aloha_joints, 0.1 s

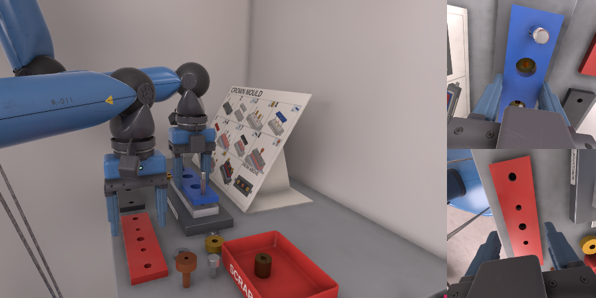R joints -30 -14 110 0 -96 -60, 313 -81 906, 1 0 -100, 100 1 1, 68. L joints -26 8 89 0 -98 -64, 447 38 923, 0 0 -100, -100 0 0, 54. Torso joints 831. Base. Camera 269 -539 1159, 39 88 -26, 92 -40 3
[-0.448, 0.146, 1.557, -0.001, -1.705, -1.121, 0.57, -0.527, -0.239, 1.913, -0.003, -1.671, -1.049, 0.72, 0.831, 0.000, 0.000, 0.000]

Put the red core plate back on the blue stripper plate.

[-0.444, 0.129, 1.579, -0.002, -1.708, -1.125, 0.42, -0.533, -0.238, 1.914, -0.005, -1.672, -1.043, 0.72, 0.831, 0.000, 0.000, 0.000]
